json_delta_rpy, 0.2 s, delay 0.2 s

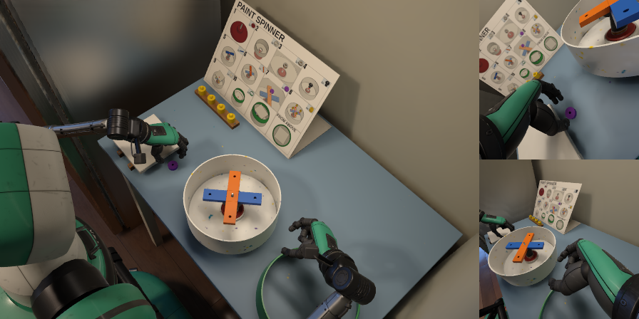R 460 -237 173, -32 55 -77, 86 51 1, 25, tips 15 19 124, 15 75 126, 6 43 74, -10 40 66, -21 39 60. L 412 192 57, 1 0 -100, -96 27 -1, 41, tips 15 -19 125, 24 -75 125, 6 -75 125, -10 -40 66, -22 -39 59. Base. Camera 131 -439 1096, 35 40 -85, 77 -64 1

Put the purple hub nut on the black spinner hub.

{"left": {"position": {"x": -0.6, "y": -0.6, "z": -14.2}, "grip": 0.42}}
